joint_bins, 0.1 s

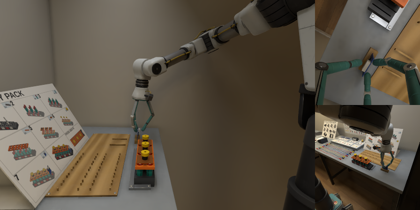R joints 44 82 -71 112 71 -65 33, 429 -489 63, 5 0 -100, 100 1 5, 27, tips 0 -20 199, 17 10 200, -18 10 199. Torso joints 515. Base. Camera 404 304 351, -8 -98 -21, -100 7 5

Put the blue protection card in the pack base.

128 128 128 128 128 128 128 27 128 128 128 128 128 128 128 128 128 128 128 128 128
